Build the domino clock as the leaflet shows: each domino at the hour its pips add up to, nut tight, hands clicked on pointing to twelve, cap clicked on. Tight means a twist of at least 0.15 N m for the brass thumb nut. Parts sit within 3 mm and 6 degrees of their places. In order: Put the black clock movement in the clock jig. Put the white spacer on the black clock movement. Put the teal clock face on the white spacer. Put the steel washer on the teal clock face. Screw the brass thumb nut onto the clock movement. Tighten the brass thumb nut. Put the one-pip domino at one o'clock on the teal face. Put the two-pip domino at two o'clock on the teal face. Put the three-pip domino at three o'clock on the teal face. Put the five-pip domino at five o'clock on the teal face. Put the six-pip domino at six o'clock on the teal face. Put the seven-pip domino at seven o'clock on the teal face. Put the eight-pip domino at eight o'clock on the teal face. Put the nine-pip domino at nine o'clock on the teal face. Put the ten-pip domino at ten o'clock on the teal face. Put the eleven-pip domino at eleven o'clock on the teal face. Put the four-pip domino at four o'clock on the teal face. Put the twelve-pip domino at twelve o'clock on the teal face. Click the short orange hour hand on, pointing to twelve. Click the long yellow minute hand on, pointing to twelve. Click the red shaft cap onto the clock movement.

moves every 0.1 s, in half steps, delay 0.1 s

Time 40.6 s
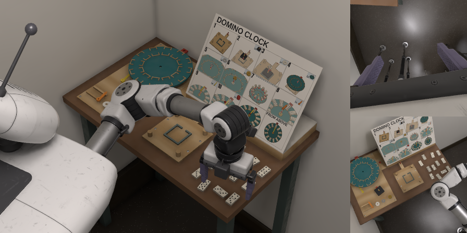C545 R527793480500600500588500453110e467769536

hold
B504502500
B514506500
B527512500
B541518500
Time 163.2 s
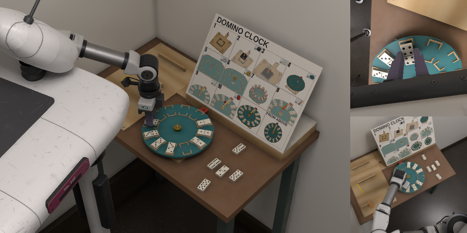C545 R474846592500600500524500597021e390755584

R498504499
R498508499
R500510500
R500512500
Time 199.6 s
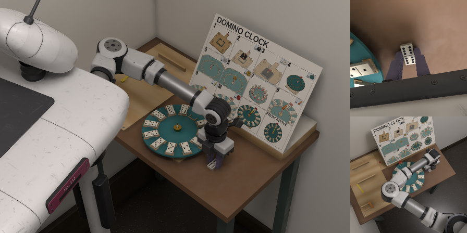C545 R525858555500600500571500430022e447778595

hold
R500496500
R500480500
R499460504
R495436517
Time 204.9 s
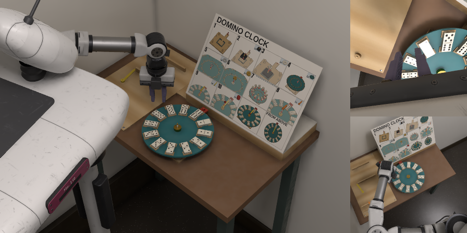C545 R477841613501600500600499496026e392767588

R392502535500436500500
R392500535500436500500
R393500533500436500500
R395500534500436500500
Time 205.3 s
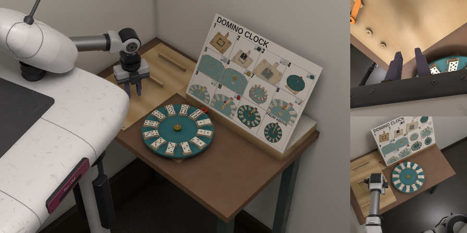C545 R455841620500600500592499540026e377765579

R395502534500436500500
R397506532499438502500
R407514529499444502500
R437528520500462500500
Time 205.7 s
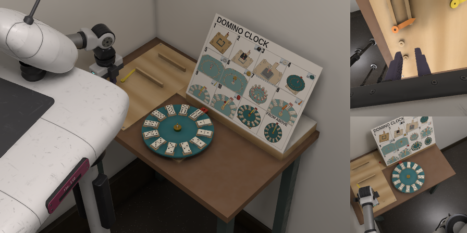C545 R434841626500600500565500576026e367764570

R467536511500482500500
R491528503500494500500
hold
hold
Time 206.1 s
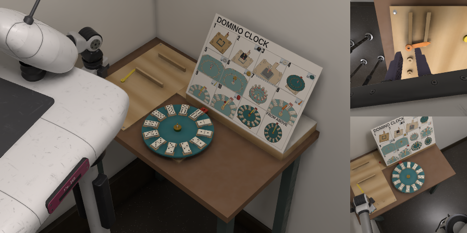C545 R425847629500600500550500586026e363766567

R502502501
R502512501
R500526500
R500532500
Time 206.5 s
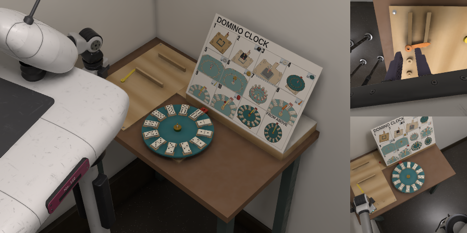C545 R425848629500600500550500586026e364767568

R500532500
R500522500
R500512500
R500504500
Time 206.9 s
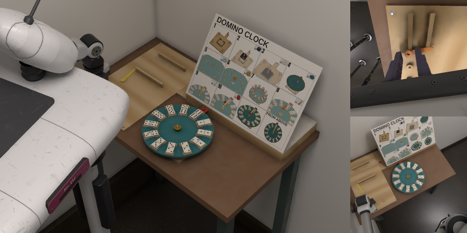C545 R425854629500600500550500586026e364770568

hold
R500500500500500500474
hold
hold
hold
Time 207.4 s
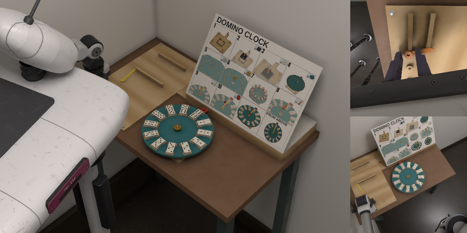C545 R425855629500600500550500586026e364770569

hold
hold
R500498500
R500480500
R501458498
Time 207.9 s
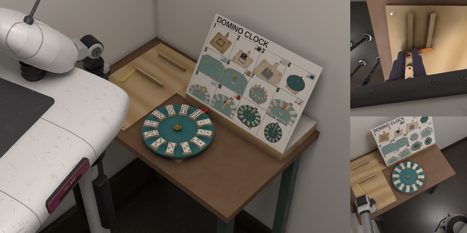C545 R425854629500600500550500586015e364770569

R508428494
R519414487
R546428473500496500500
R571458455500494500500
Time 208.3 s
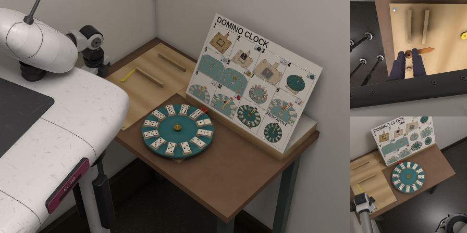C545 R427842628500600500550500586015e364763567

R589484444500494500500
R594494442500494500500
R594500442498494499500
R594500442498492499500
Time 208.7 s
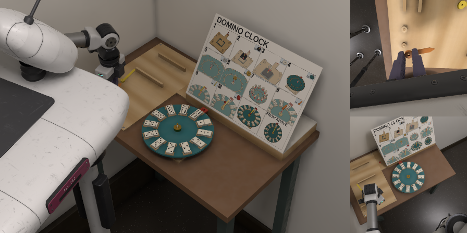C545 R443836618500600501546499589015e369758571

R594500442498492499500
R594500442500494500500
R594500442500494500500
R594500442500494500500
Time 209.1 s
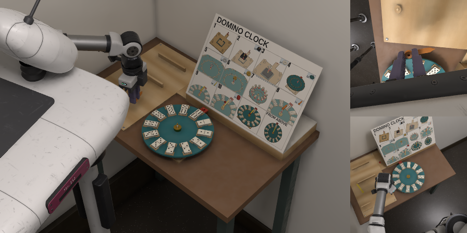C545 R462836607500600500542500591015e380757579

R592500441501492498500
R592500441501492498500
R592500441500494500500
R589502446500494500500
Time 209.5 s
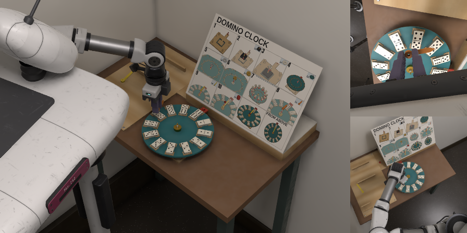C545 R481836595500600500537500593015e395755586

R565514460
R539522477
R516518490499498497500
hold
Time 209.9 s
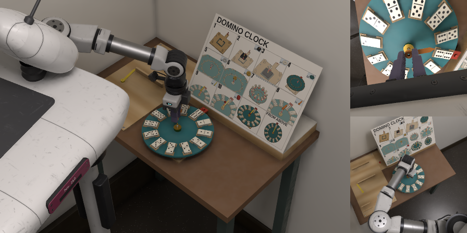C545 R495839587500600500535500594015e409756591

hold
hold
hold
R500502500
R500504500
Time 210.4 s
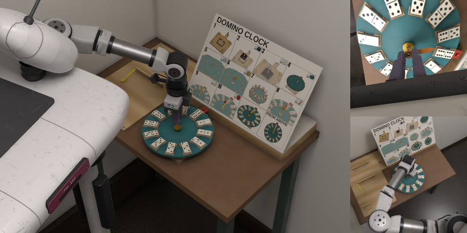C545 R496840587501600500534500594015e409757591

R500508500
R500510500
R500512500
R500512500
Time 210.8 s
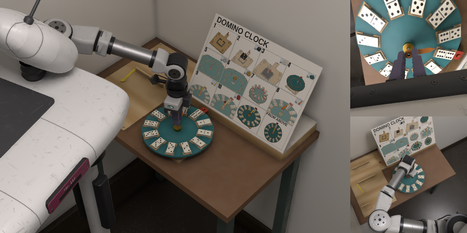C545 R496841587500600500534500594015e409758591

R500512500
R500512500
R500510500500508500500
R500508500500522500500
